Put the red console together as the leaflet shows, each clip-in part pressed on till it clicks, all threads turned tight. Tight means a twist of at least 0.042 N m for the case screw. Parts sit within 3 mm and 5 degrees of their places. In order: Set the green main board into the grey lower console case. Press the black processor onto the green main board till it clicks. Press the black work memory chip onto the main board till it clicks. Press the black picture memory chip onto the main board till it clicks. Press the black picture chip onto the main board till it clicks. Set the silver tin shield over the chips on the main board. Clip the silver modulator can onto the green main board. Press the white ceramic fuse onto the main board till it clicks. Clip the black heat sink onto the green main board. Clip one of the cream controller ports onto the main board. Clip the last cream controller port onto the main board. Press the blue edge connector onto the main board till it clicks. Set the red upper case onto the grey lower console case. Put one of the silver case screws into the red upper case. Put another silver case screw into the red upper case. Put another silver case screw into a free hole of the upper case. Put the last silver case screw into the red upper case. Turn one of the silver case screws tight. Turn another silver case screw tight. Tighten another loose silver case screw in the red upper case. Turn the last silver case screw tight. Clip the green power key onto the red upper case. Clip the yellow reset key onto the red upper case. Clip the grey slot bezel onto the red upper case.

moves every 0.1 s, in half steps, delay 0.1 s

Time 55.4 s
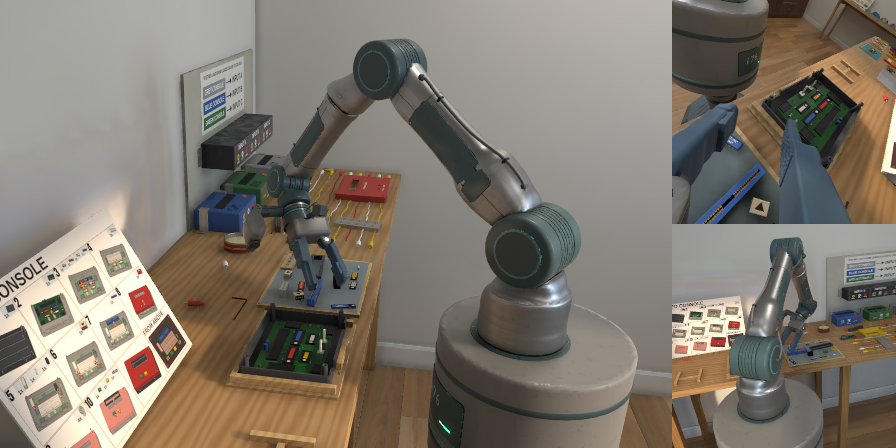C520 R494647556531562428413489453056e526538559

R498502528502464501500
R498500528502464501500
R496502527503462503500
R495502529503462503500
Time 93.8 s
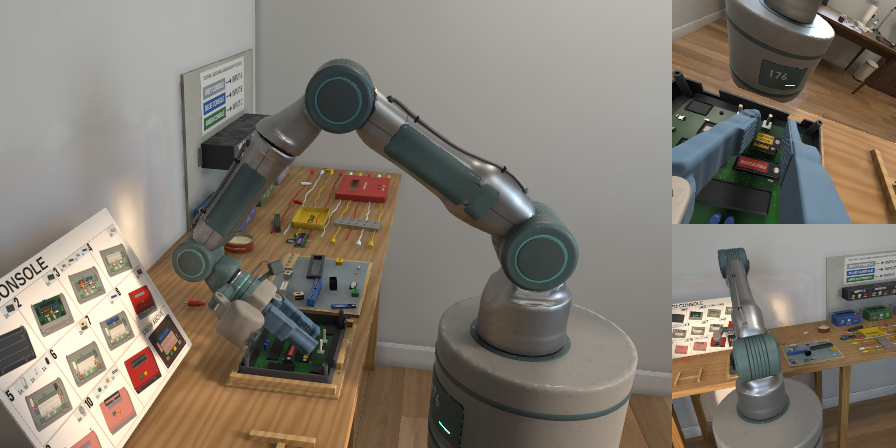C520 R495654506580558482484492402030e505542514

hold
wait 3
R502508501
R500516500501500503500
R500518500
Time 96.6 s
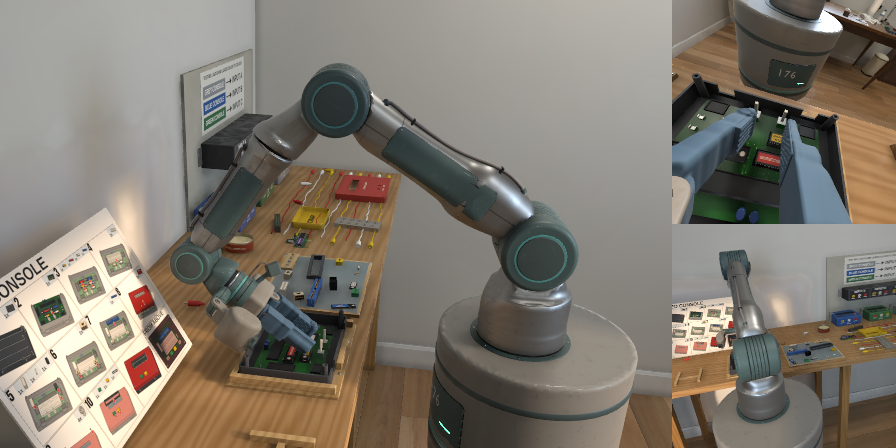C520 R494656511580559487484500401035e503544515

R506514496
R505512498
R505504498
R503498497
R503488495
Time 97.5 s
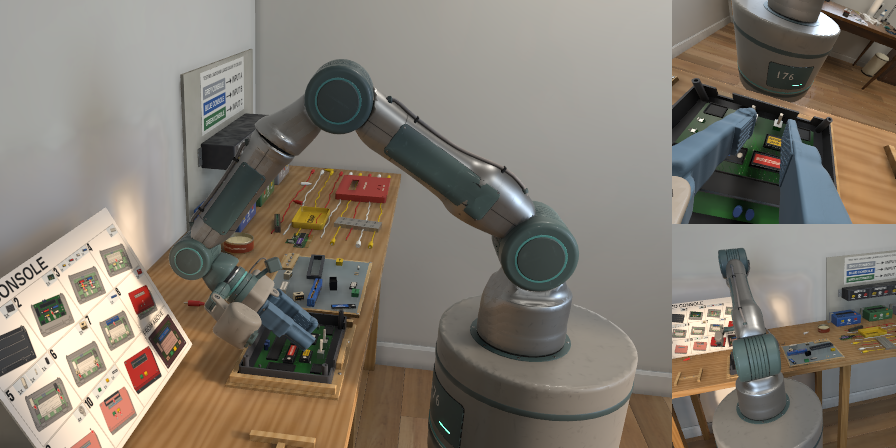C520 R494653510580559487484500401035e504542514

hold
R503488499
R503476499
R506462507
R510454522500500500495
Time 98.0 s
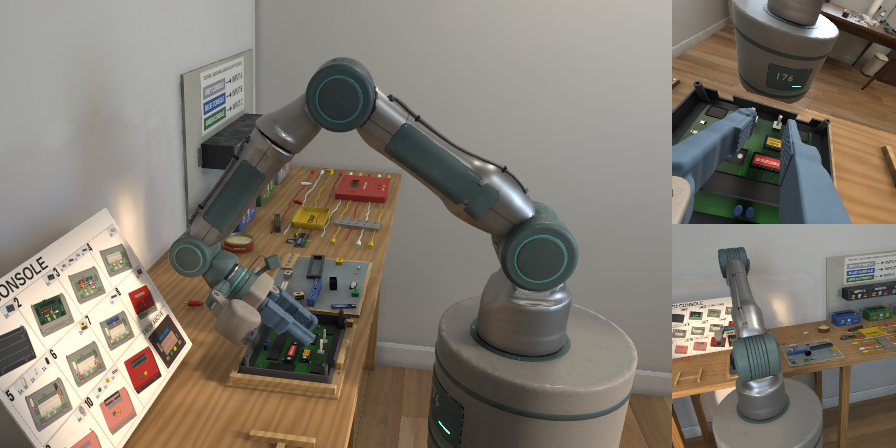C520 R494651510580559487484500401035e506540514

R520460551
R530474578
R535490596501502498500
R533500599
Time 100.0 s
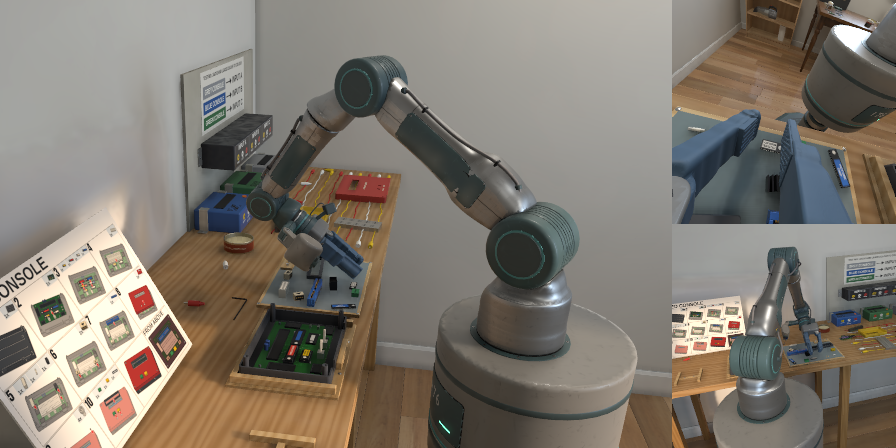C520 R519653587579559485481499402030e519545559

hold
hold
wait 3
R503506503500500500482
R503514508
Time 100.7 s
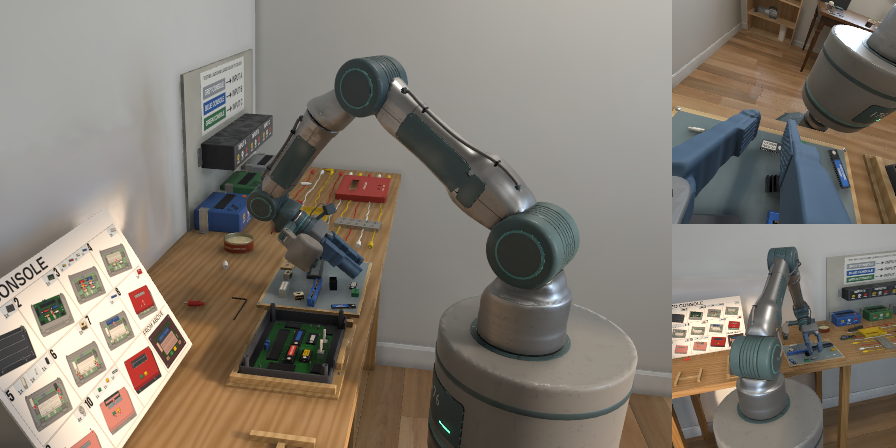C520 R519654588579559485482500402030e519545559

R502518510503500499500
R501514507
R501512503
R502512501
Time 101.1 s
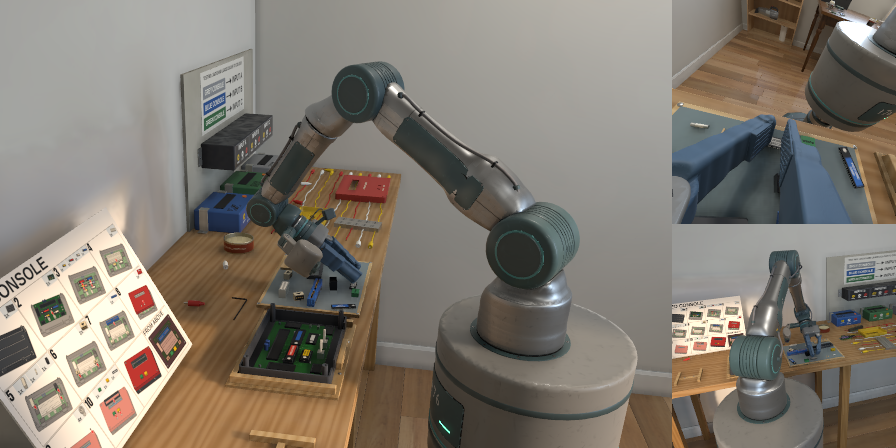C520 R519658589580558485482501402012e518548560

R503508499
R504504500
R507504503
R510502507
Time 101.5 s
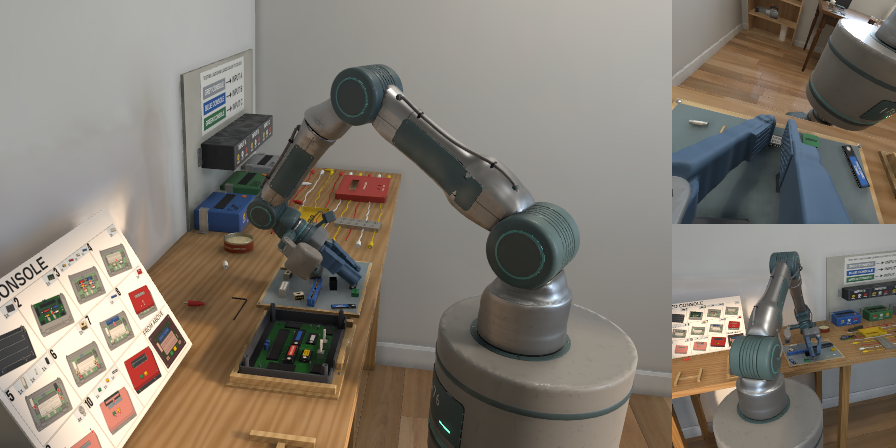C520 R519659590580558485482501402012e518549561

R514502509
R514502509
hold
hold
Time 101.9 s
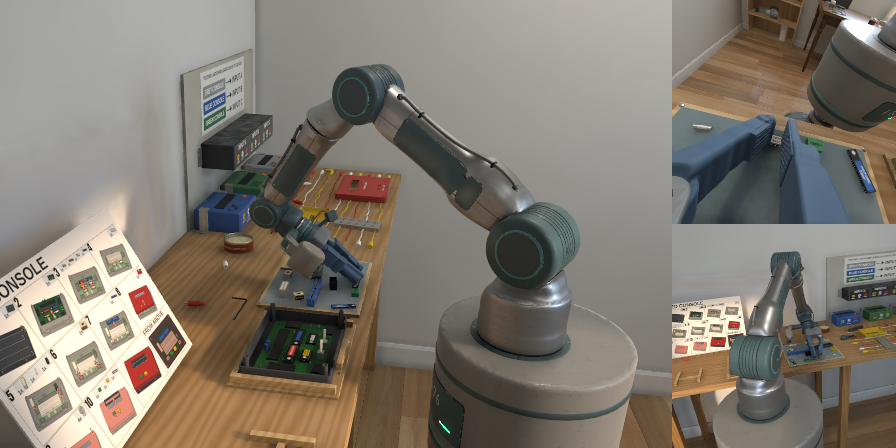C520 R520659591580558485481500402012e518549562

R504498500
R503492499500500500518
R502480492
R501472483
R500478485
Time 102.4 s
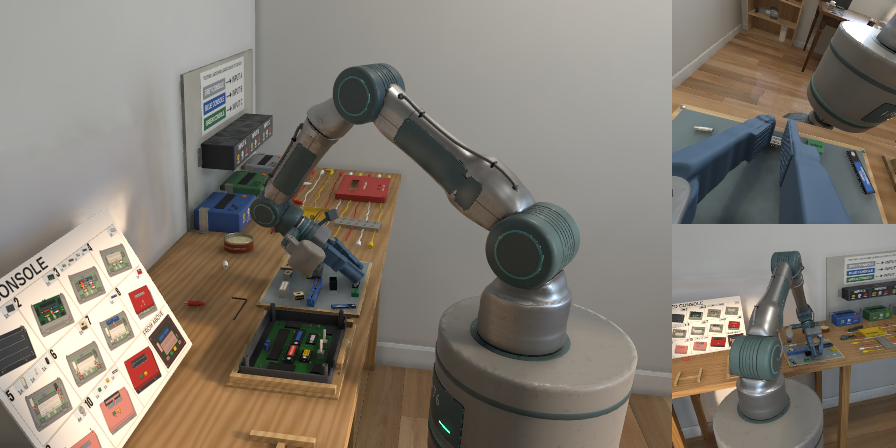C520 R520657591580558485481500402026e519547560

hold
hold
hold
hold
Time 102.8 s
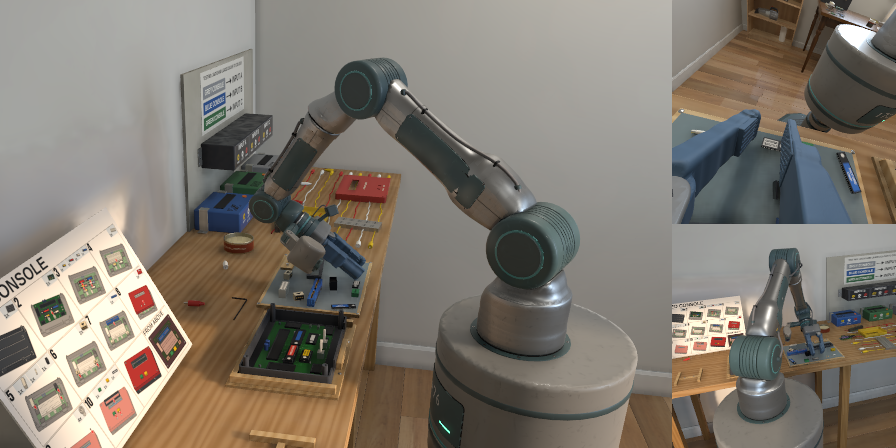C520 R520655589580558485481500402030e519546560

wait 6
R503488493494500504506
R504480486488500503500
R506488487488500503500
R504504491490500502500
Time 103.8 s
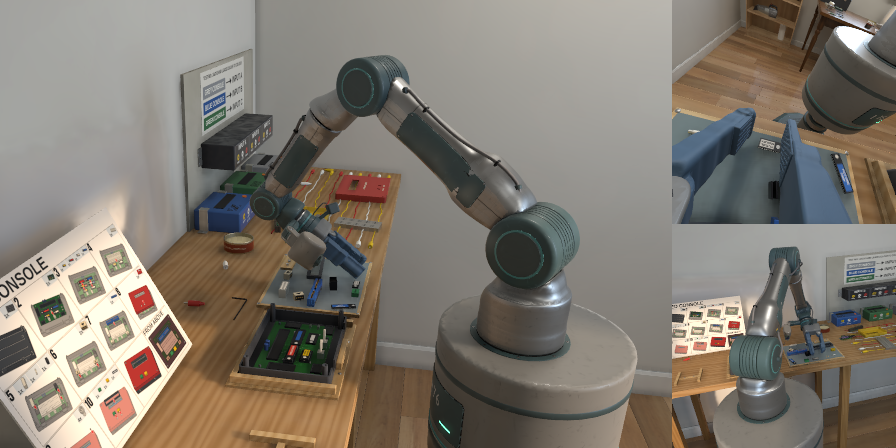C520 R520653588579559482482495402036e521544560

hold
hold
R503498497
hold
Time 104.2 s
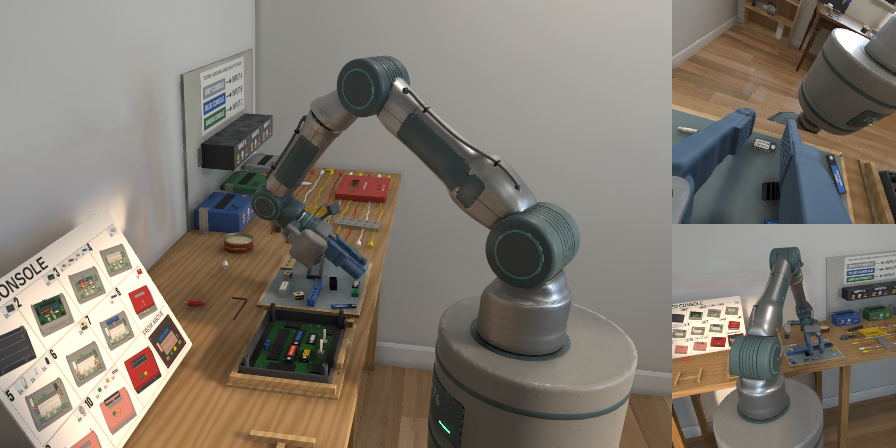C520 R520654587579559480482491402036e520545560

hold
hold
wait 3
R501510498
R499522497
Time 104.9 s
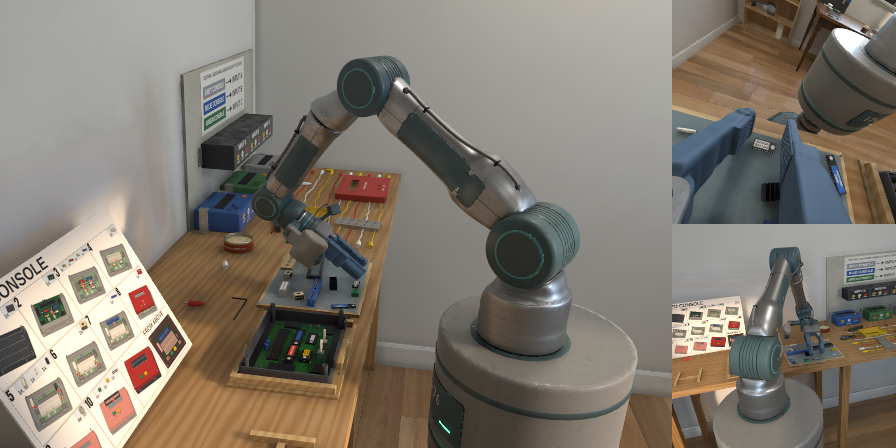C520 R520655587579559480482492402036e520546560

R499528497
R501522498
R503514499
R504504502
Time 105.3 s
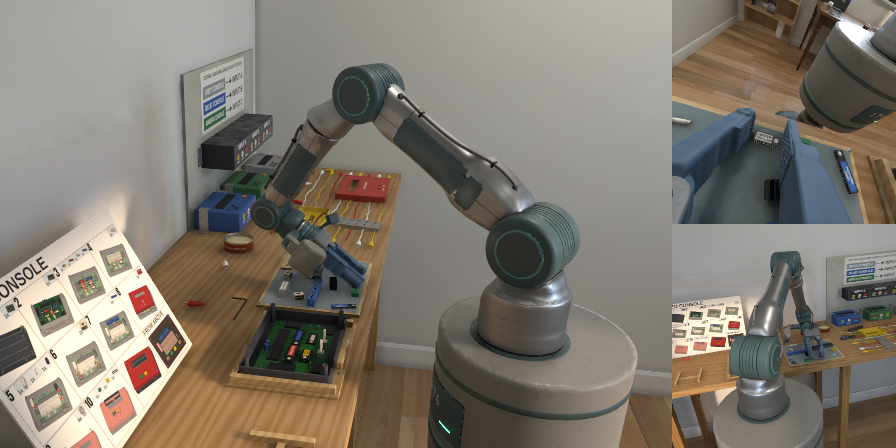C520 R520660587579558480481492402036e518549562

hold
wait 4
R503500499497500501491
hold
hold
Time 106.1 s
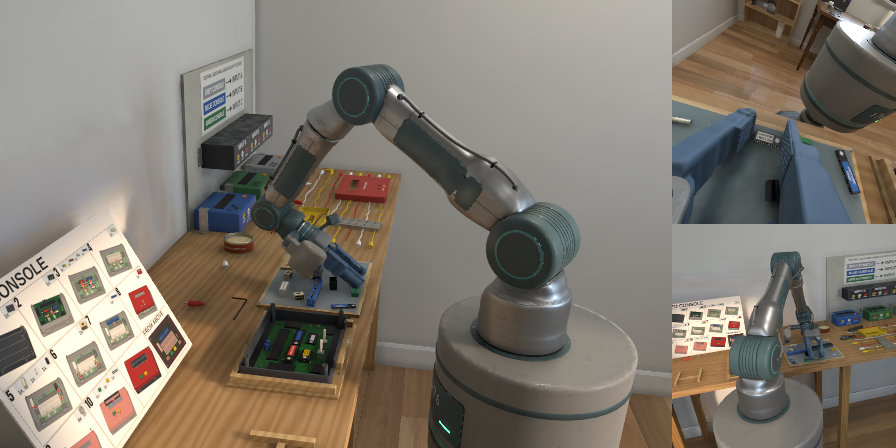C520 R520660587579558480482491402030e518549562

hold
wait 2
R502490496
R501480494
R497468483
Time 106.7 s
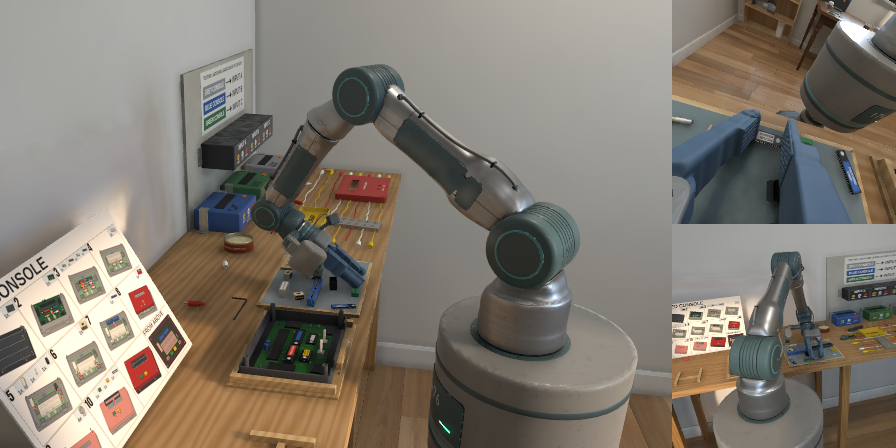C520 R520659587579558480482491402030e519548561

R490462465
R479466435
R470474413501498498500
R467478401
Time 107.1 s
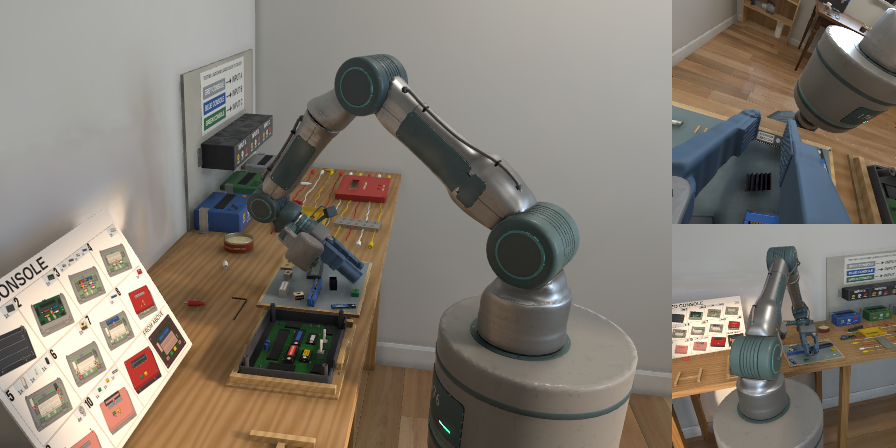C520 R517653577579559480482491402030e518542553

R466480398500500500500
R466480398
R466482398
R465482400
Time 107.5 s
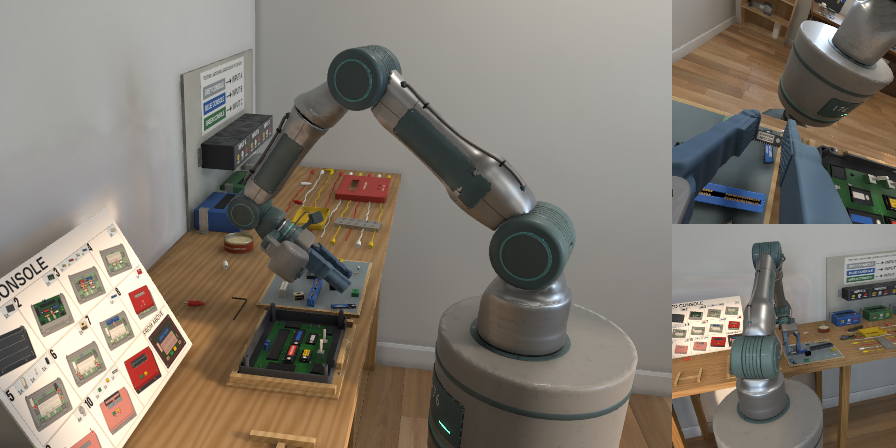C520 R509649556579558482483492402030e514538540

R465482400498500499500
R466484398
R467488401500500500500
R471500414
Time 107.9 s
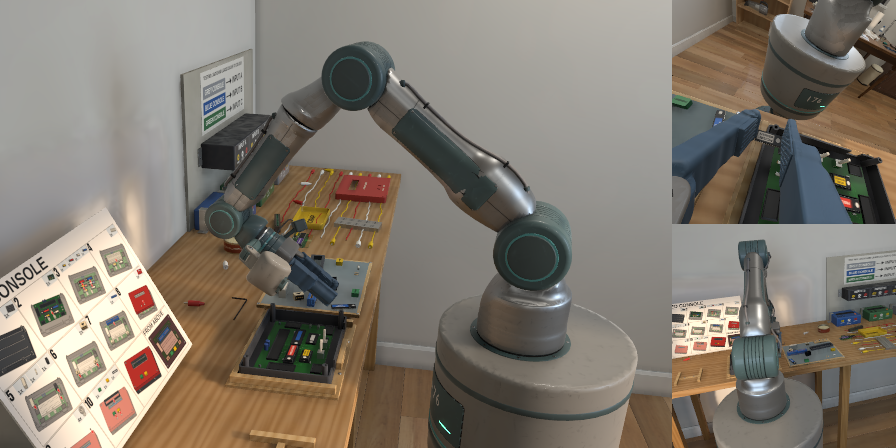C520 R502646535580558483484492402030e511536528

R476514432
R486530458
R494534480
R499522493
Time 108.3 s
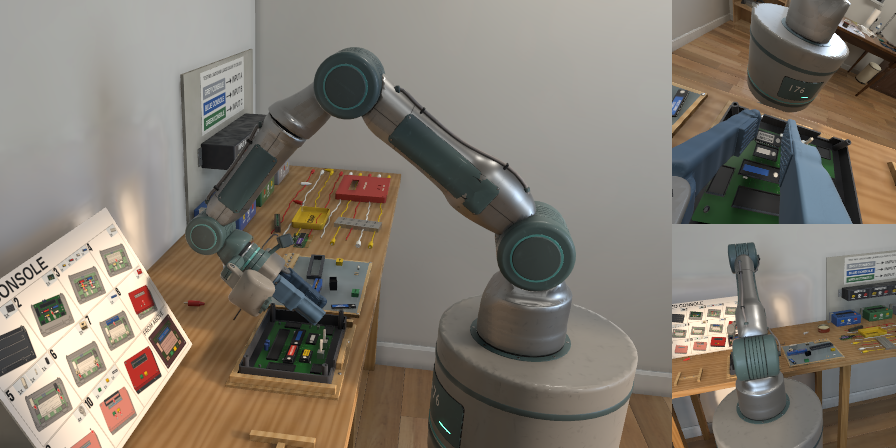C520 R498650523580558483484492402030e507540523

R502508496
hold
hold
hold
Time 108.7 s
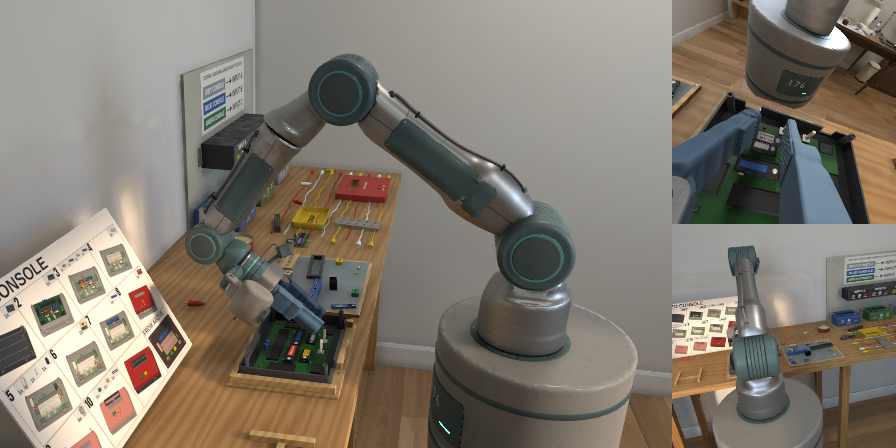C520 R498652522579558482484492402030e507541523

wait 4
R500512500499500502500
R497526501
R499526502
R501516498
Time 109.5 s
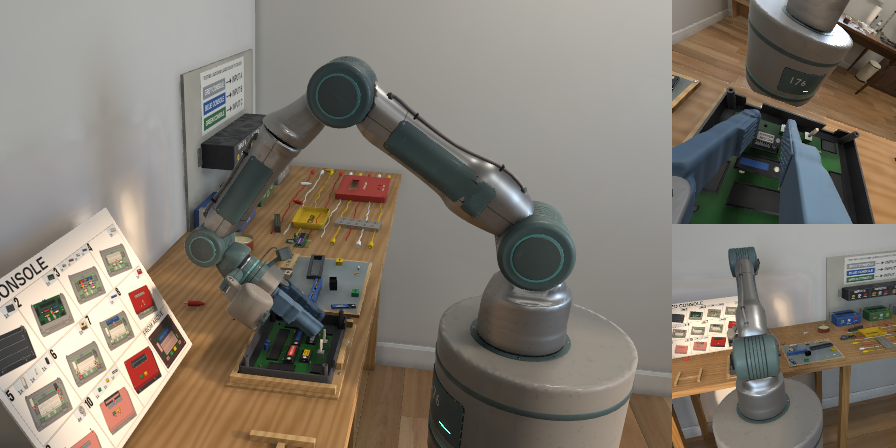C520 R497656523579558482484491402030e505544523

hold
R503500499499500502510
R503498499499500502505
hold
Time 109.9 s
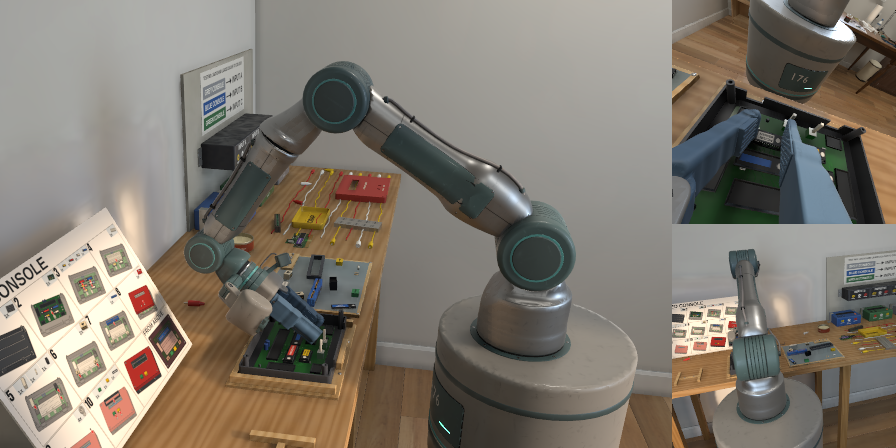C520 R497657523579559482484491402030e504544524

hold
hold
hold
R503496499
R503490499
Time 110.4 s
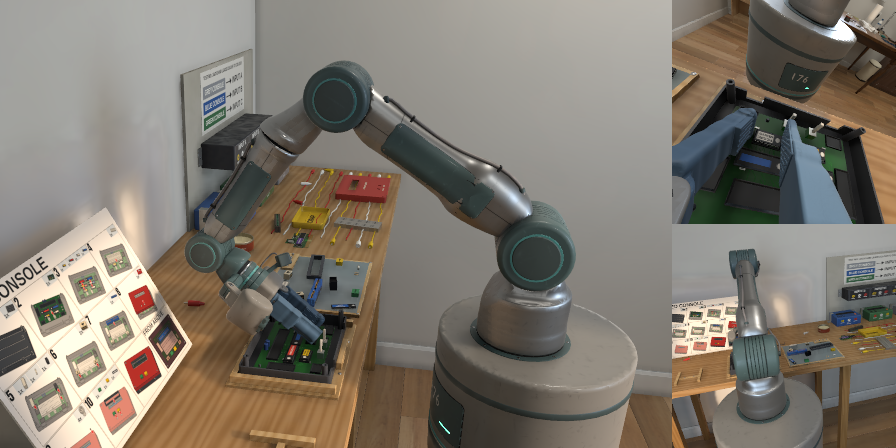C520 R497657523579559482484491402035e505544524

R502482496
R502482496
R502486501503500499500
R501492516510500498500
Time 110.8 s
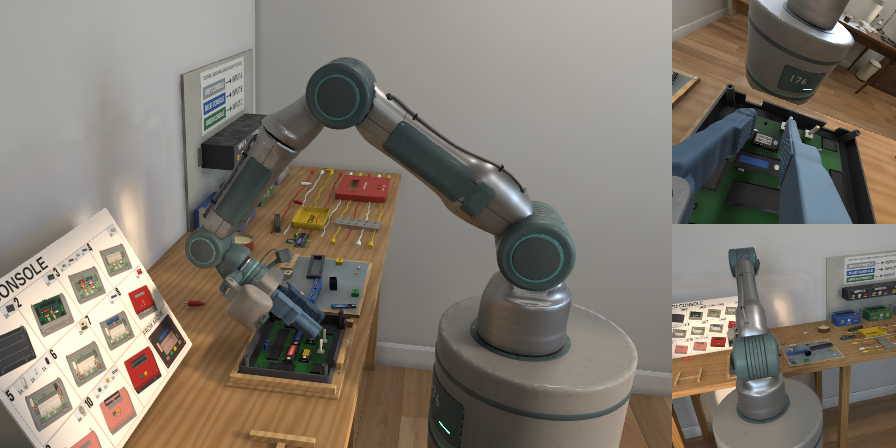C520 R497654522579559482484491402035e506542523

R498496528517500497500
R500502524514500498500
R500506509
R502508501
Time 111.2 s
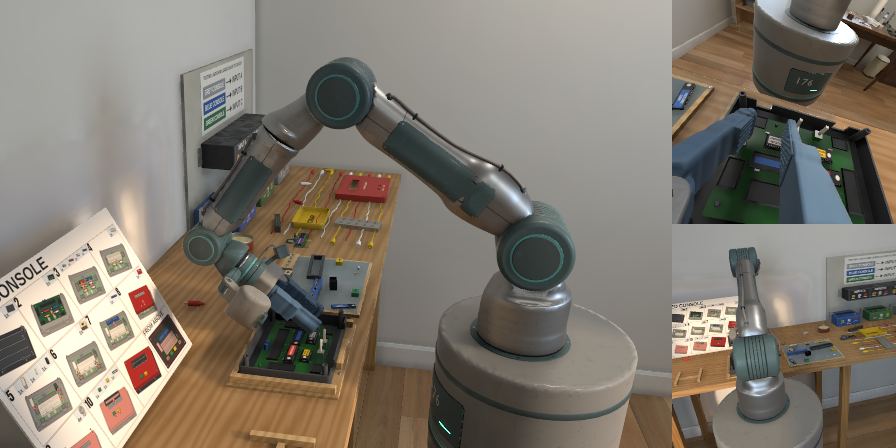C520 R497655527580559487484500401035e505543524

R503510497
R505512498
R505512498
R505512498
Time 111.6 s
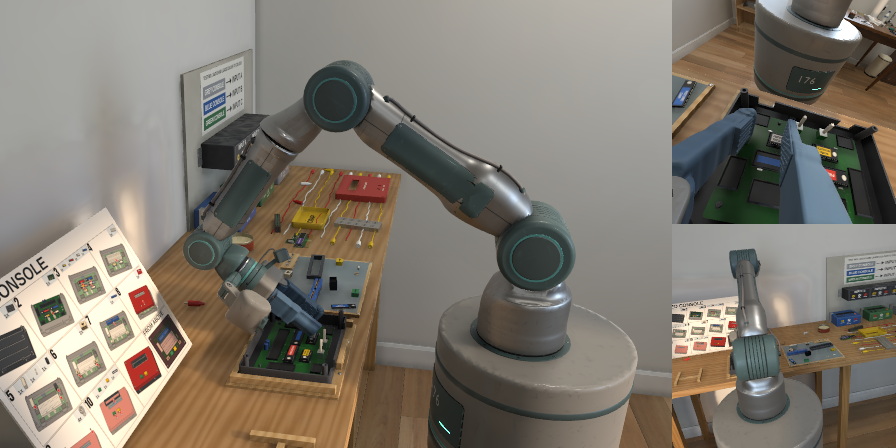C520 R497656527580559487484500401035e504544524

hold
R503504497
R503496497
R503486495
R502478492
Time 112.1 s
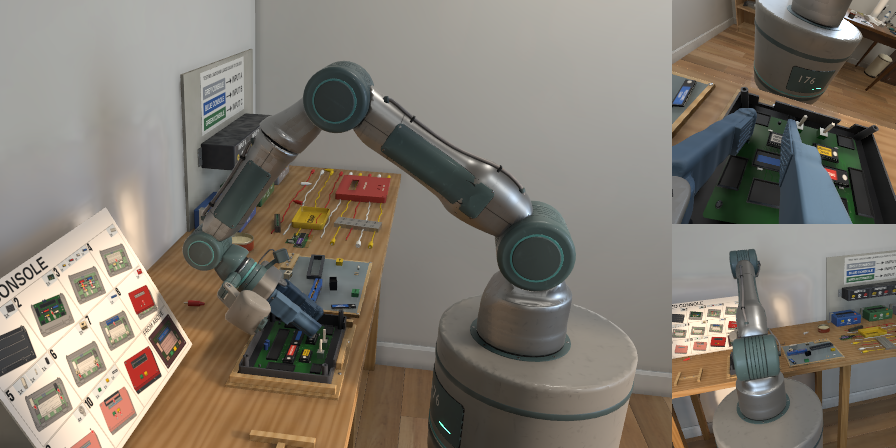C520 R497656527580559487484500401035e505544524

R502482492
R502492496
hold
hold
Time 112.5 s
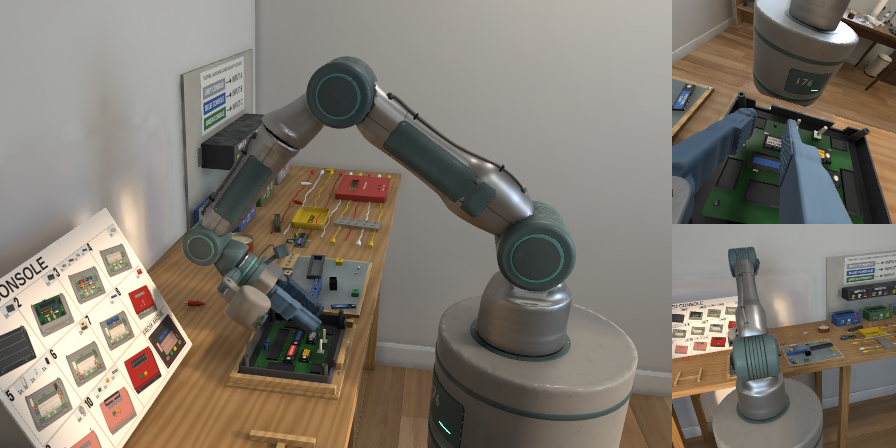C520 R496654526580559487484500401035e506542523

R503488499
R503476497500498500500
R504466495500492500500
R505462494498484499500
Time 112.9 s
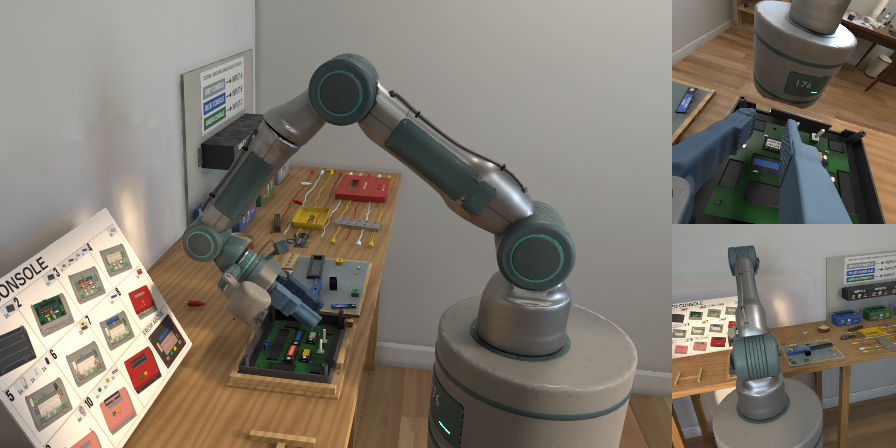C520 R497650526580559489486500401035e507540522

R510466489497474501500
R512474488497466501521
R513480486496460500500
R512486488496460500500
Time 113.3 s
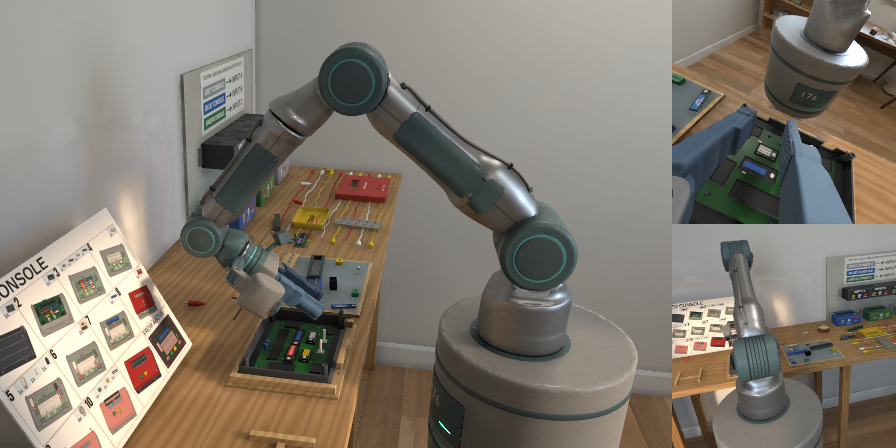C520 R499644524580559506509497400051e510535514

R512490488496462500500
R513490486496462500500
R511492485496460500500
R509494485497460501500
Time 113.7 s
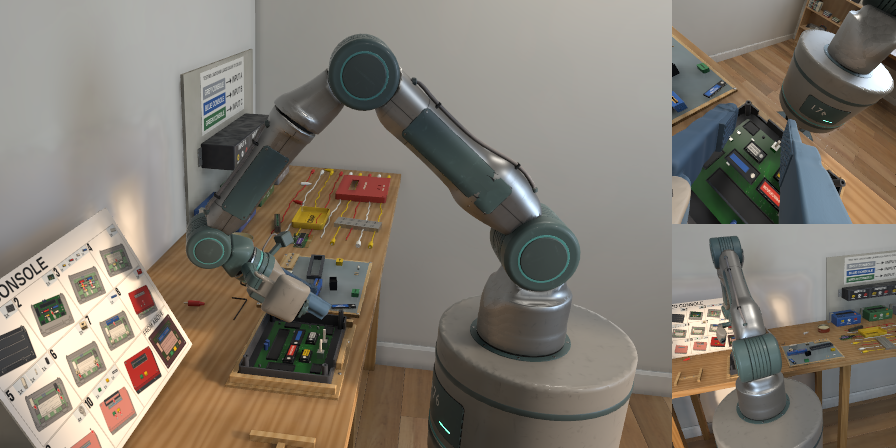C520 R501643521575560527537494407056e514531506

R509496486497462501500
R510496487496462500500
R510496487495462502500
R509496486495462502500
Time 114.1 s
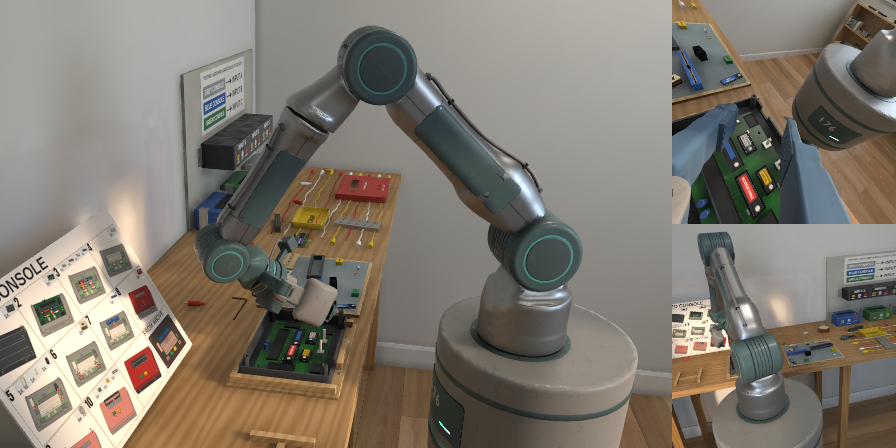C520 R502642518565561545562492422056e518527498

R509498486496462500500
R509498486496462500500
R509498486496462500500
R509498486495462502500
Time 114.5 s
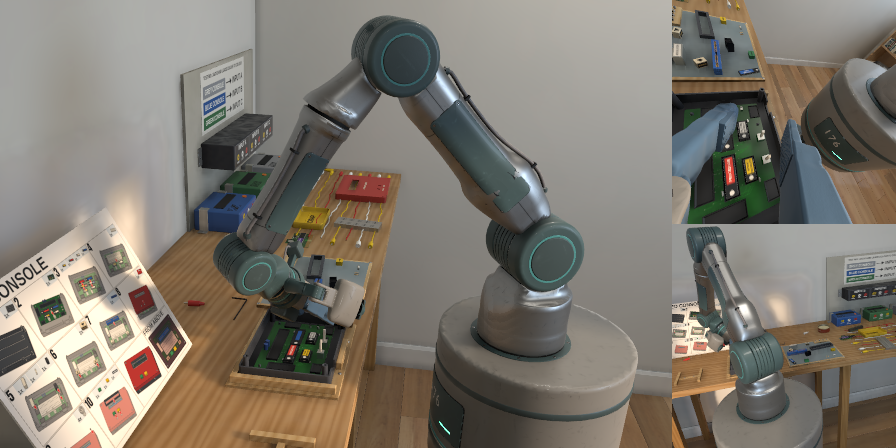C520 R504642515550563559581490443056e524523491

R507500485497462503500
R508498484497460501500
R508500484496460500500
R508500484496462500500
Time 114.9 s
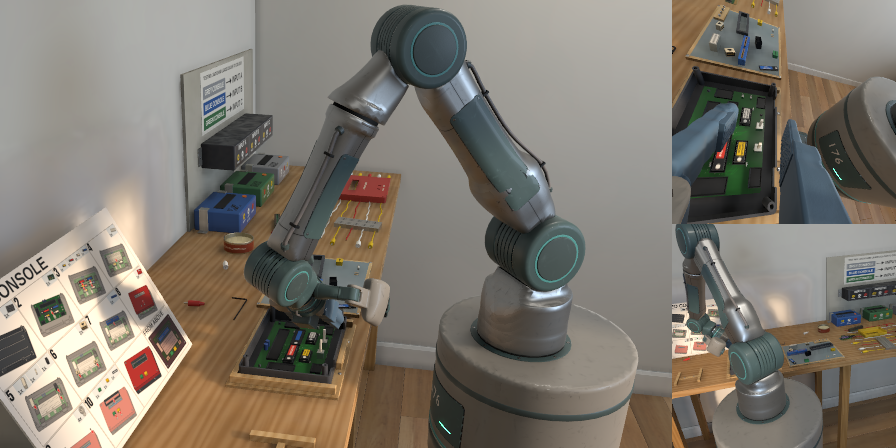C520 R505643512530565569595489469056e532519485

R507500485496462500500
R507502485495462502500
R508506484495464502500
R508508484496466500500
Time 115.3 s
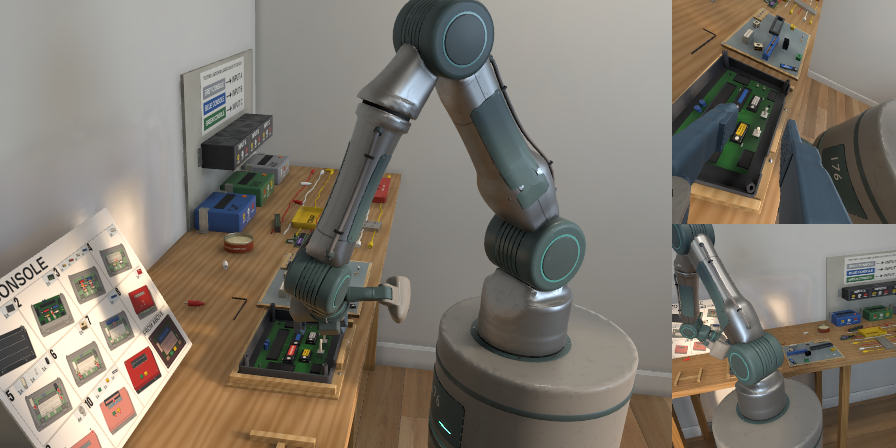C520 R507644509510568573599490497056e539515482

R506512487496472500500
R505514494496482500500
R503510497498492499500
hold
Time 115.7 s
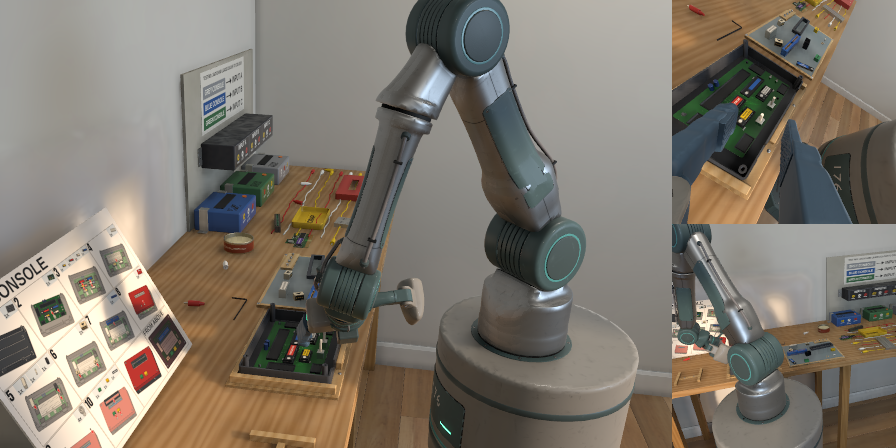C520 R507646507499569572599489512056e541515480

hold
hold
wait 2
R500498504
hold
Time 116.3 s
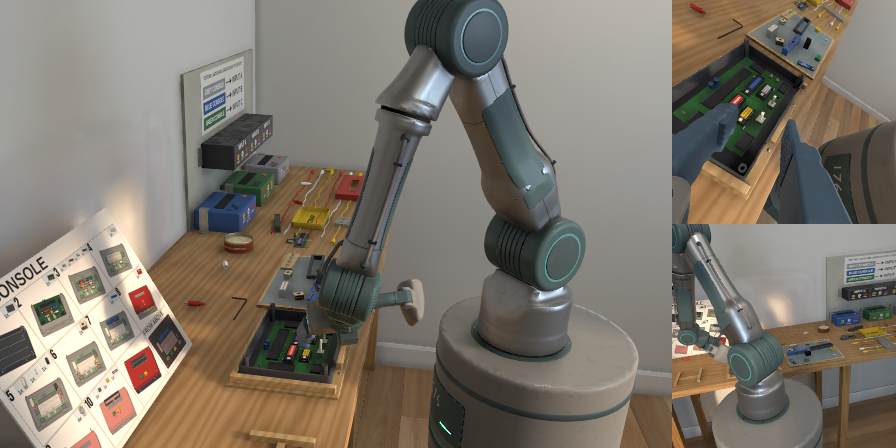C520 R507646507499569572599489511056e541515480

hold
hold
B500499500
R501498503 B498494500
B494483500
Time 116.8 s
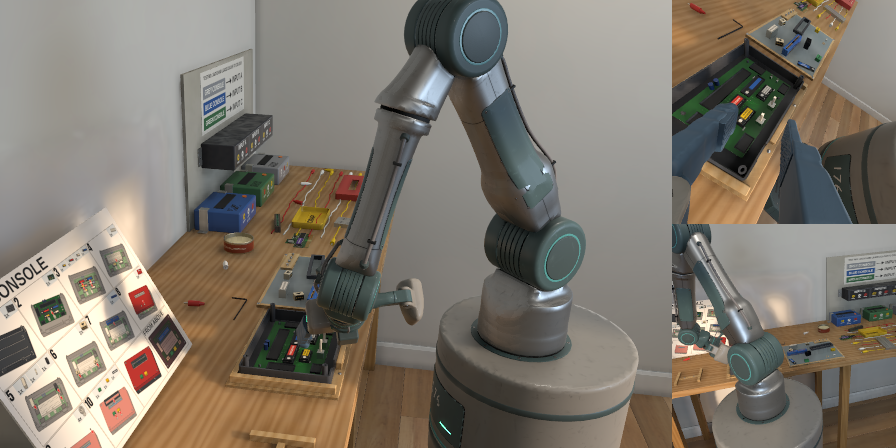C520 R507646507499569572599489511056e541515481

B489470500
B484459500
B481450500
B479443500
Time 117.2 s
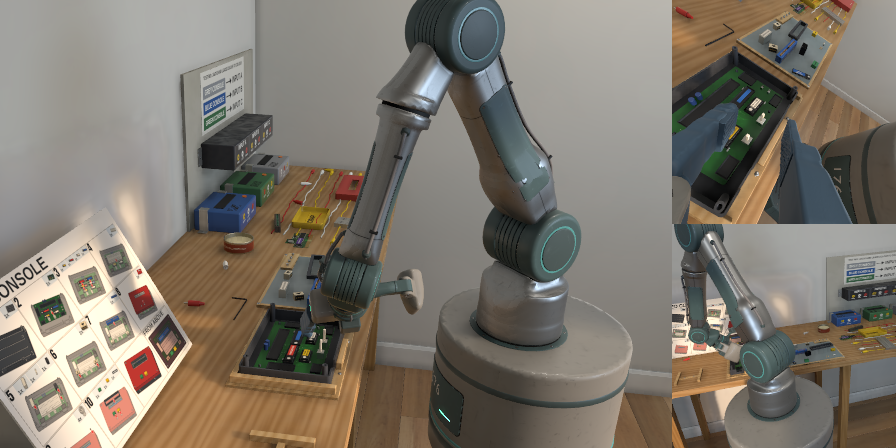C520 R509646522499569572599489511056e544514498

B478440500
B478439499
B478441499
B480447500
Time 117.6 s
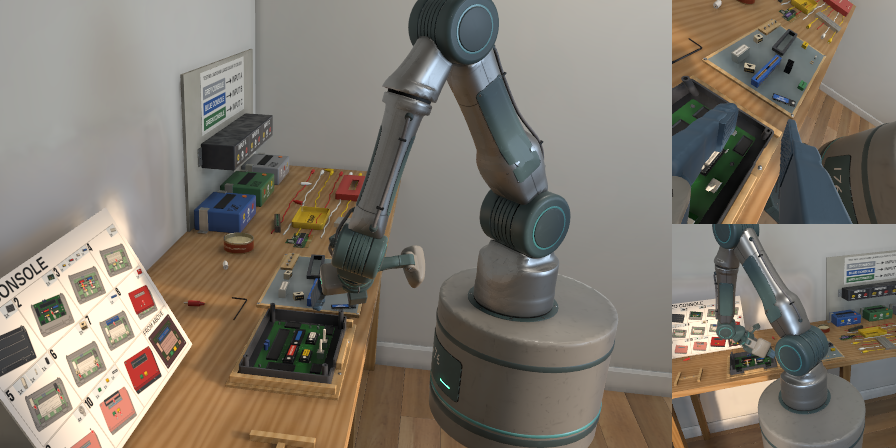C520 R513646548499569572599489511056e548515524

B483455500
B487465500
B492476500
R502498496 B496489500
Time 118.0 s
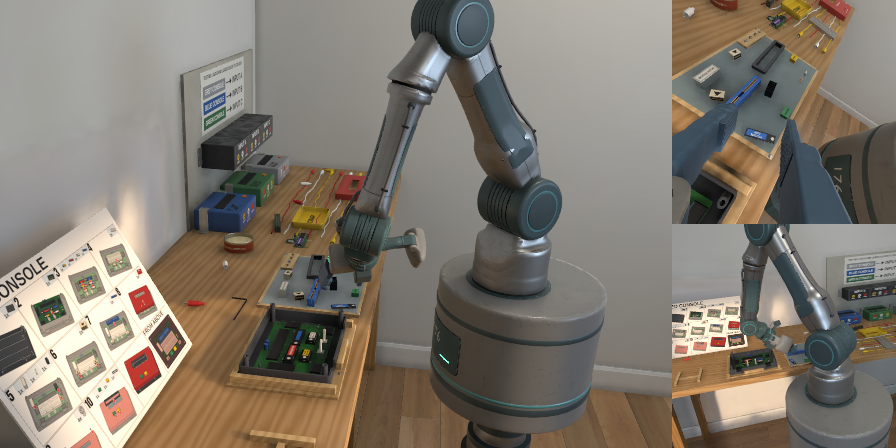C520 R516646567499569572599489511056e550515541

hold
hold
hold
hold
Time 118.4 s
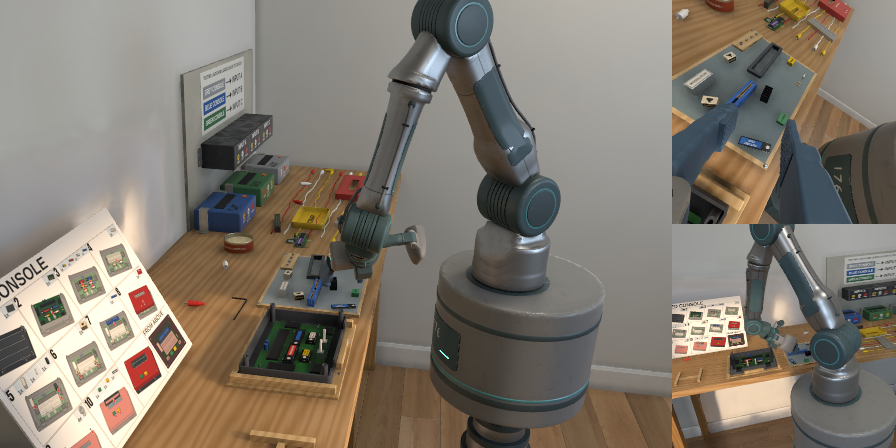C520 R516646568499569572599489511056e550515541

hold
hold
hold
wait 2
R502516501
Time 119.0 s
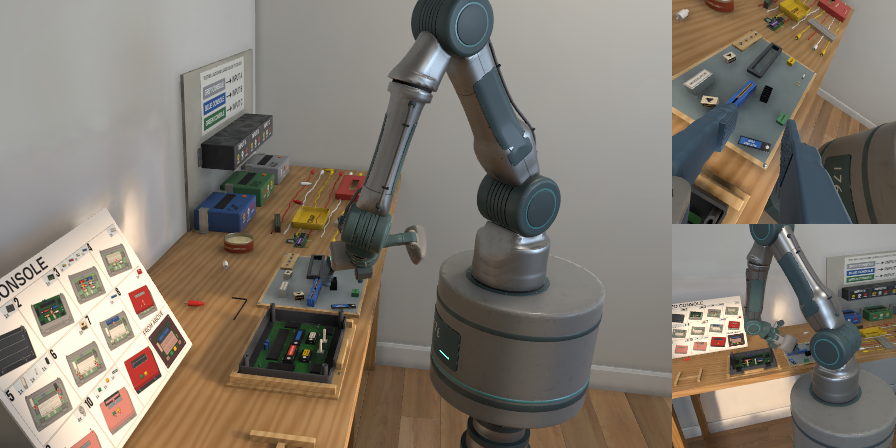C520 R516646568499569572599489511056e550515541

R501536503
R499548502
R499550502
R501542503
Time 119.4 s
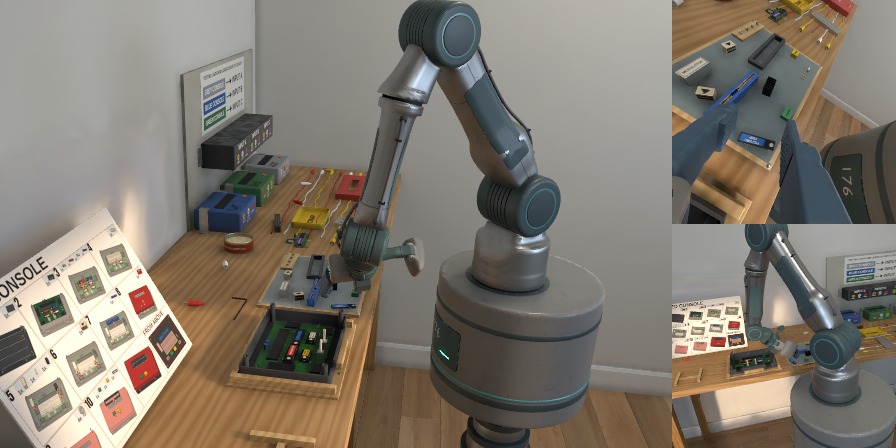C520 R516656568499569573599489511056e543521537

R501528503
R502514501
R500506500
hold
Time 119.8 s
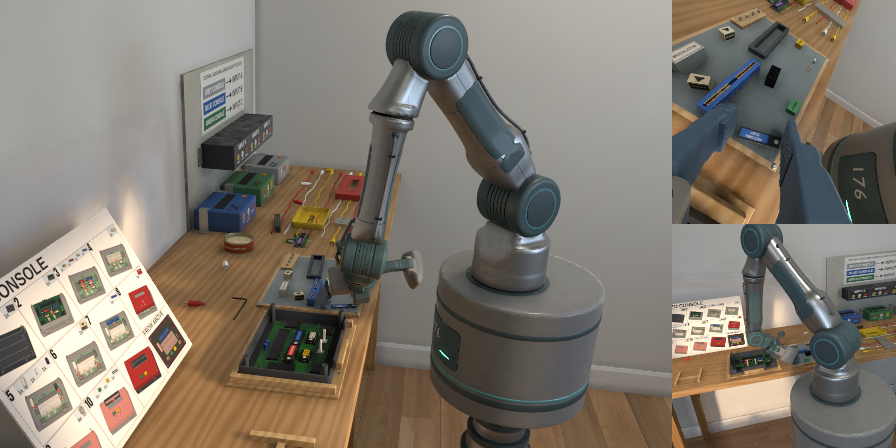C520 R516660568499569573599490511056e540524535

hold
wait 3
R500500500499500497491
hold
hold
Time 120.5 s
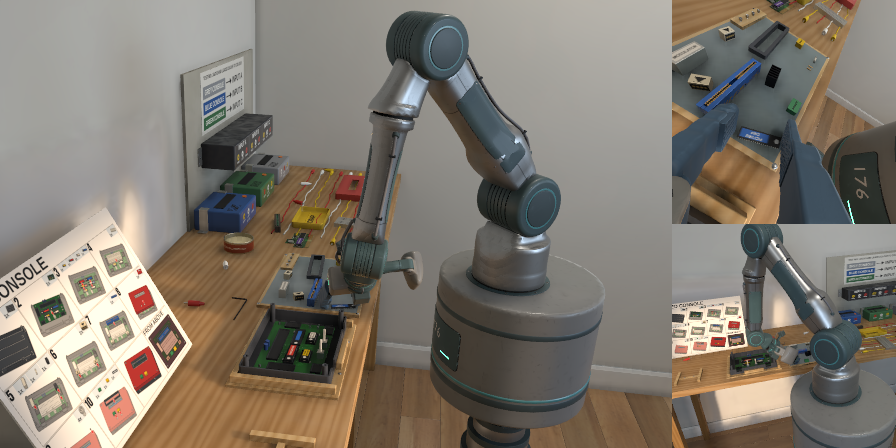C520 R516660568499569572599490511055e540524535

hold
R505502503
hold
R505500503501500498496
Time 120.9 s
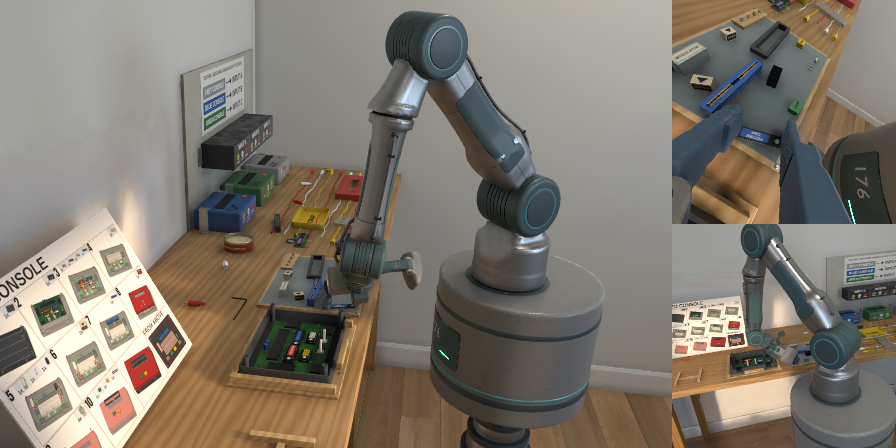C520 R515660568499569572599491511050e540524535

hold
hold
R503492503
R504480502
R499464497498506499500
